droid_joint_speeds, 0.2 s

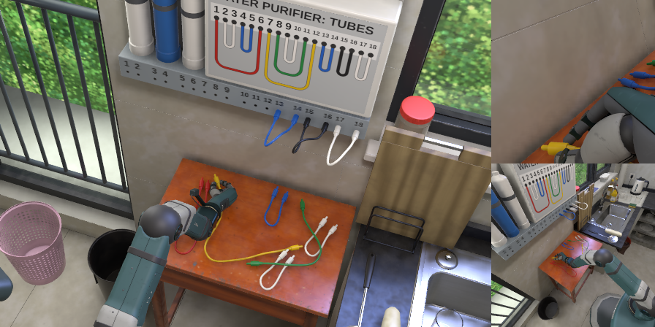R joints -1 54 97 -41 76, 780 53 33, 68 60 -42, 65 -76 -3, 2, tips 15 35 125, 16 60 127, 6 44 64. Torso joints 513. Base. Camera -333 -455 1649, 59 22 -78, 40 -91 4

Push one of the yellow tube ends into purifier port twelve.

[0.00, -0.01, 0.01, 0.00, 0.00, 1.00, 0.000, 0.000, 0.000, 0.000, 0.000, 0.000, 0.000, 0.005, -0.003, 0.000, 0.000, 0.000, 0.00]
